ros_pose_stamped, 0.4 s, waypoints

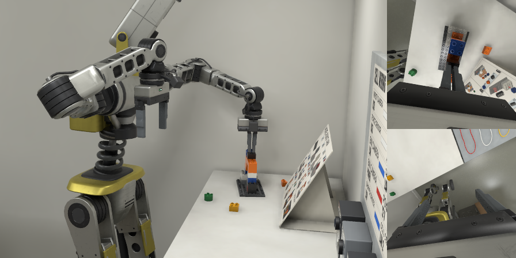R 270 -240 370, 0 0 -100, 0 -100 0, 110. L 327 458 161, -1 0 -100, 92 40 -1, 5. Base. Camera 958 -1530 687, -39 89 -21, 91 41 1
right_pose: {position: {x: 0.2697, y: -0.2400, z: 0.3699}, orientation: {x: -1.000, y: 0.000, z: 0.000, w: 0.000}}
right_gripper: {position: 0.1100}
left_pose: {position: {x: 0.3266, y: 0.4580, z: 0.1611}, orientation: {x: -0.549, y: -0.836, z: 0.001, w: 0.004}}
left_gripper: {position: 0.0047}
base: {forward: 0.0000, left: 0.0000, turn_left: 0.000}

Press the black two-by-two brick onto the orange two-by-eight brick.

right_pose: {position: {x: 0.2700, y: -0.2396, z: 0.3696}, orientation: {x: -1.000, y: 0.000, z: 0.000, w: 0.000}}
left_pose: {position: {x: 0.3271, y: 0.4589, z: 0.1440}, orientation: {x: -0.549, y: -0.836, z: 0.001, w: 0.003}}
left_gripper: {position: 0.0074}
